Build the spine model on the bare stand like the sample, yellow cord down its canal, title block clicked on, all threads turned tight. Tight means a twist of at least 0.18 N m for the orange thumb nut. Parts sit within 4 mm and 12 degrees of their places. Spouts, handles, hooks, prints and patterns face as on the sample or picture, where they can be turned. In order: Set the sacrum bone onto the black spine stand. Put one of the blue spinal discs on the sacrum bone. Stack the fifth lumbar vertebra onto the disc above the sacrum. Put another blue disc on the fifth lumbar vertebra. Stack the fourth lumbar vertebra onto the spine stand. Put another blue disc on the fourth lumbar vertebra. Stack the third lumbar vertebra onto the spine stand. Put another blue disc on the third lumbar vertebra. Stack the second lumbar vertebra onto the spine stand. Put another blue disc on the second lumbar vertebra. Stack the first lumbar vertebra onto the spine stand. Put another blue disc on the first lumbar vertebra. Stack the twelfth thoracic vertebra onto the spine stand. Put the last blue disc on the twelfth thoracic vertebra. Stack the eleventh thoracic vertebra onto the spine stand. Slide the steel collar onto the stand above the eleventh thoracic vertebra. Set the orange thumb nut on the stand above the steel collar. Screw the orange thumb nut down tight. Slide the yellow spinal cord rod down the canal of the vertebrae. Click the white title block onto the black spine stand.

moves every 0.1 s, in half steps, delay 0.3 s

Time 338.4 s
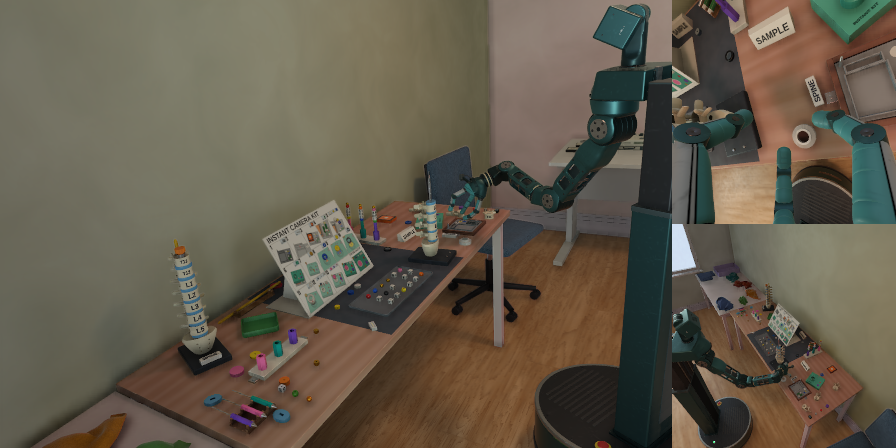C519 R609672749446584505584553513064t500450652i540523652m478513652e681647690

B564499486
B568499486
B572499484
B573499483
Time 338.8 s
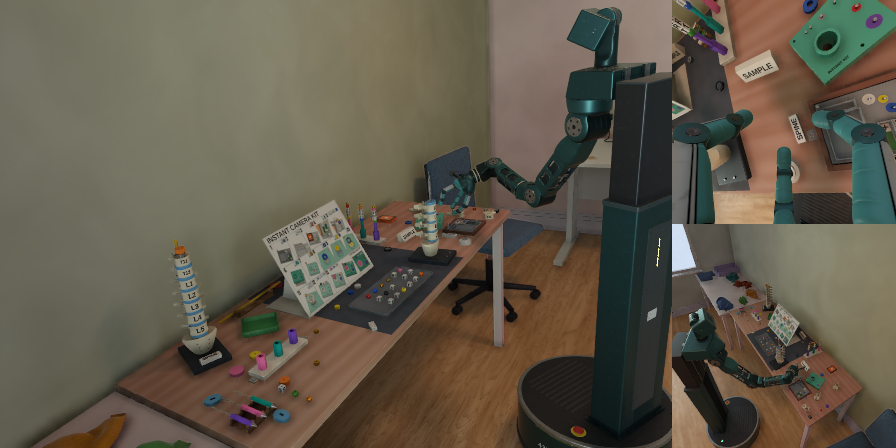C519 R602672771446584507584553510064t500450652i540523652m478513652e672647709

B574499483
B573499483
B571499484
B568499485
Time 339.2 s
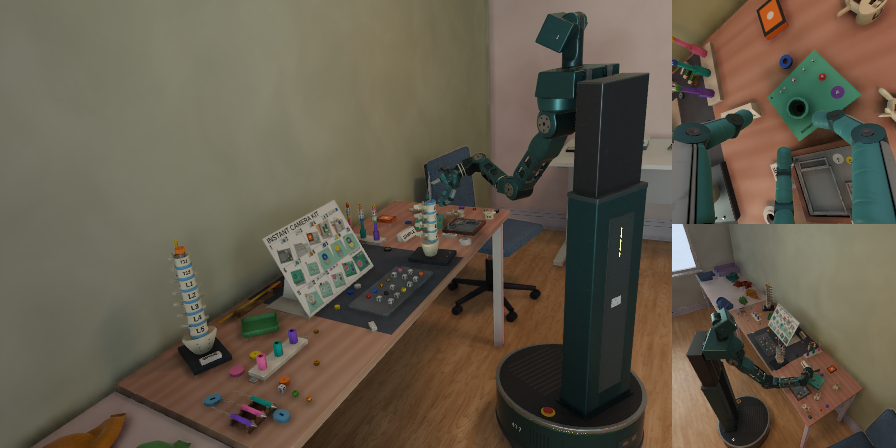C519 R594672801446584509584553506064t500450652i540523652m478513652e661647736

B564499486
B559499487
B553499488
B546499490
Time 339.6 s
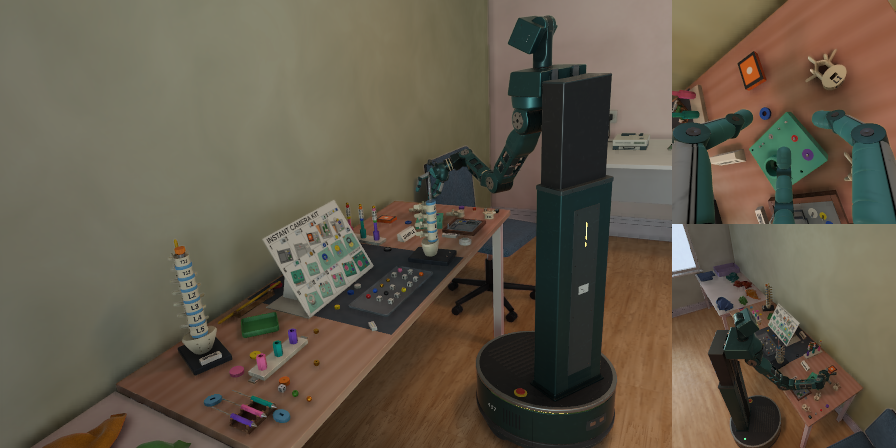C519 R587672832447584512585553502064t500450652i540523652m478513652e651647764

B538500492
B530500495
B521500495
B512500496
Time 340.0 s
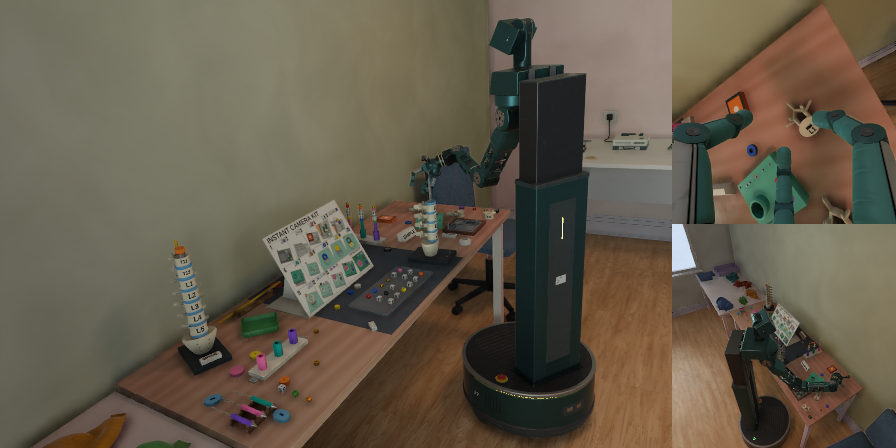C519 R583672857447584513585553499064t500450652i540523652m478513652e645647786

hold
hold
hold
hold
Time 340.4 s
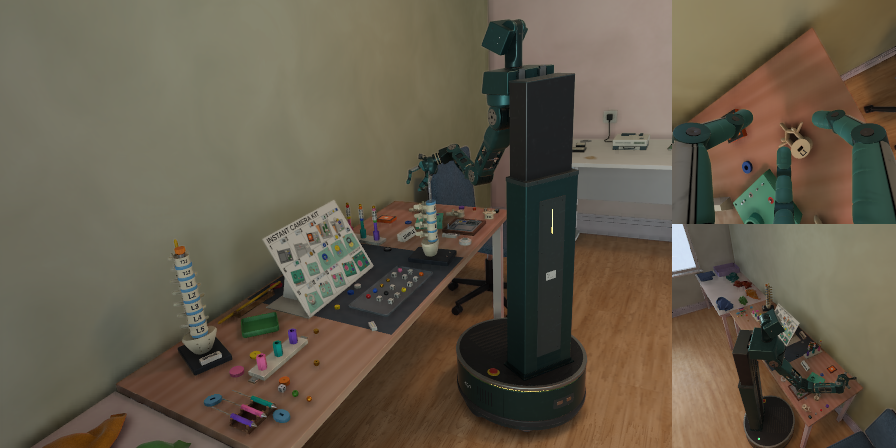C519 R581673866448584514585553498064t500450652i540523652m478513652e642647795

hold
R501524480500498500500
R503548456500496500500
R504566443500494500500
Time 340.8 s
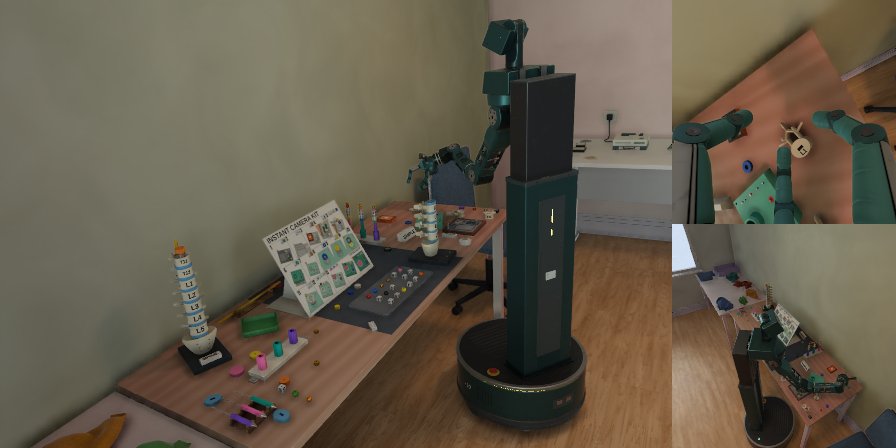C519 R581672866447584514585553498064t500450652i540523652m478513652e642647795

R501570449500494500500
R500568466
R501562483
R502548494
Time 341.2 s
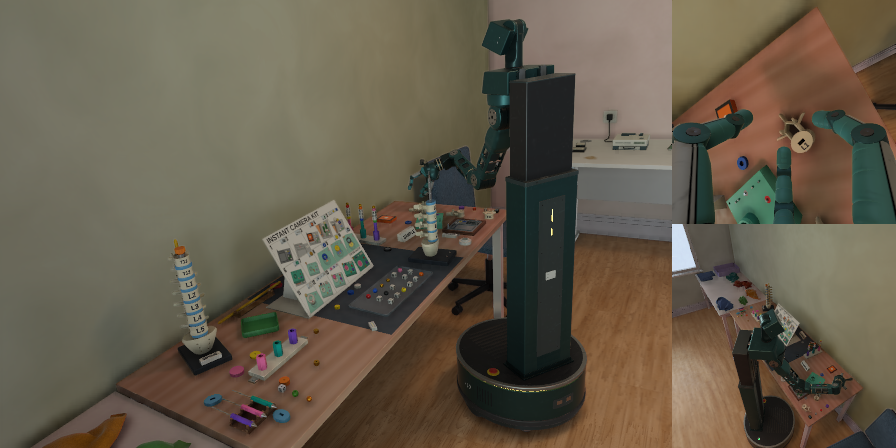C519 R582680859447584513585553500064t500450652i540523652m478513652e643651788

R501538498
R500528500
R500520500500498500500
R500510500
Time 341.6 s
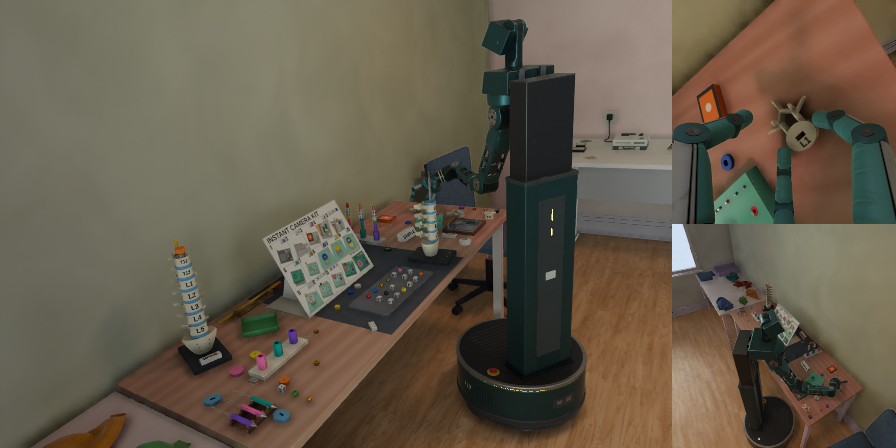C519 R582693854447584512585553501064t500450652i540523652m478513652e644654783

hold
R500500500
hold
Ri495497500m505497500
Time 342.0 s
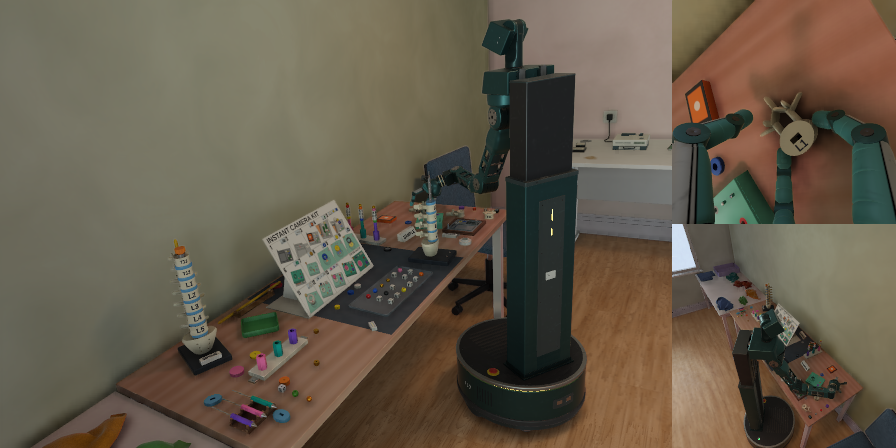C519 R582697854447584512585553502064t500450652i540523652m478513652e644653784

hold
hold
Ri494496500m507496499
Ri491495499m509495498
Ri488493498m511494496
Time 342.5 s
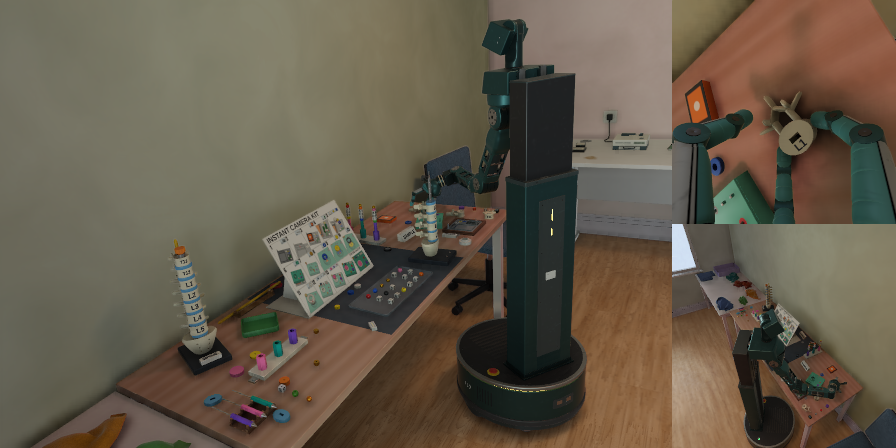C519 R582697854447584512585553502061t500450652i538522653m480512653e644653784

Ri486492497m511493495
Ri484491496m512493493
Ri482490495
hold
